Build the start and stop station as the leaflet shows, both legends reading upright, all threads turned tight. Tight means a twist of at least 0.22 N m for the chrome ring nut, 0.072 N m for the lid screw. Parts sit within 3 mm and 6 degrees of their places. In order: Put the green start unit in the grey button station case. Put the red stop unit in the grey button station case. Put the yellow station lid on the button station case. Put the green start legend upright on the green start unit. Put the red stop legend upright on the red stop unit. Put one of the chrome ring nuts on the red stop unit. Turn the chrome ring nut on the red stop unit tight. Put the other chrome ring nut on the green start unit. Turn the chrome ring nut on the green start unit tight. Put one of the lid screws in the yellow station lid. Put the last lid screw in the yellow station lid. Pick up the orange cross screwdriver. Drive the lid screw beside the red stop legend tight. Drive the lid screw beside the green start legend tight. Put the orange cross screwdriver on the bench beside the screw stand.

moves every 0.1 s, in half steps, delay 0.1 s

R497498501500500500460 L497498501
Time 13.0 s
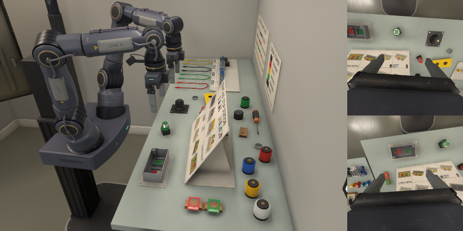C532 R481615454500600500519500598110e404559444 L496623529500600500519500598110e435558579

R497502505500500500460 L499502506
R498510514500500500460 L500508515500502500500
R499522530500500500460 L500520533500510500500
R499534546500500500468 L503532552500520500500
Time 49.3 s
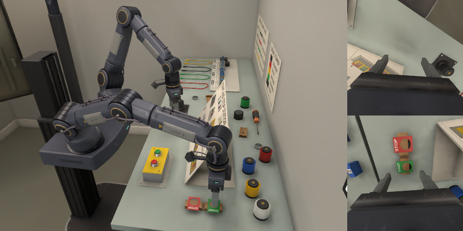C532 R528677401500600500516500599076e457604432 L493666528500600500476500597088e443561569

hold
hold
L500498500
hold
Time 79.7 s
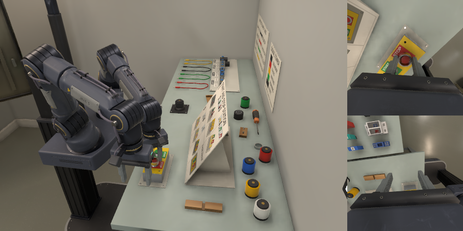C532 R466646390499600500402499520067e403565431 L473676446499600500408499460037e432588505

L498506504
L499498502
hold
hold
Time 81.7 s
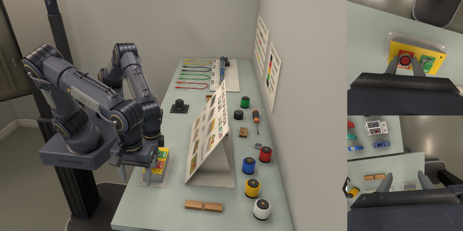C532 R466646390499600500402499520067e403565431 L473677446500600500511501599037e446588513

L500498504501610498500
L498498504501610498500
L500498504500612500500
L500498504503610499500
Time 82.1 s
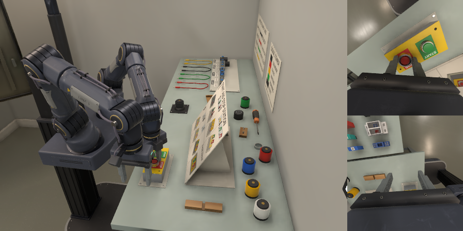C532 R466646390499600500402499520067e403565431 L473678446500600500579500561037e451589515

L500498504503612499500
L500500504501610498500
L498500504500612500500
L498500504500610500500
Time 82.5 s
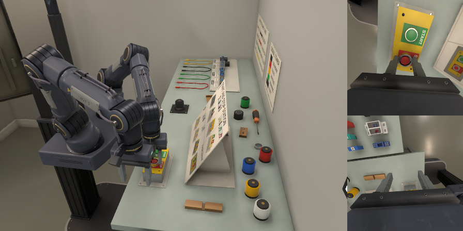C532 R466646390499600500402499520067e403565431 L473678446500600500599500487037e456591518

L499498502501612498500
L499498502501612498500
L498498504500610500500
L498498504500610500500
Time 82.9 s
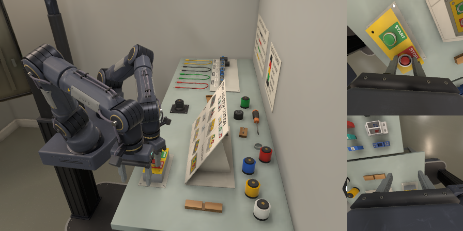C532 R466646390499600500402499520067e403565431 L473678446501600500560500420037e461594519

L498500504500614500500
L498500504500612500500
L498498504500610500500e523524506
L498498504500612500500
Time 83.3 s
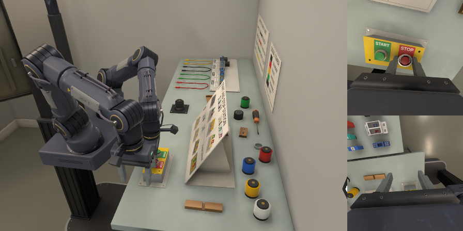C532 R466646390499600500402499520067e403565431 L473678446500600499486499401037e465597521

L498500504503614499500
L498500504501610498500
L498498504500602500510
L500498504500568500500
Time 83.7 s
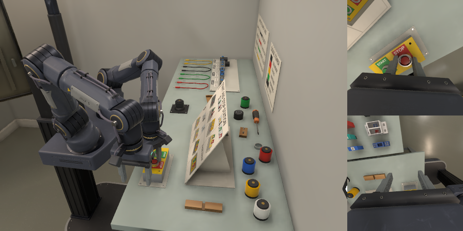C532 R466646390499600500402499520067e403565431 L473678445500600499419500441037e468601522

hold
hold
hold
hold
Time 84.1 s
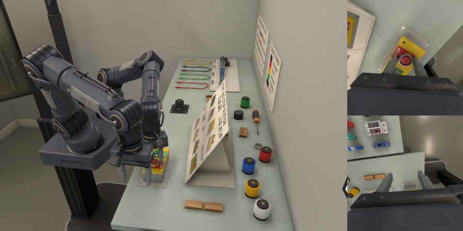C532 R466646390499600500402499520067e403565431 L474678446500600499405500468047e470602523

L497498501500492500500
L497498501500456500500
L497498501500418500500
L497498501500396500500
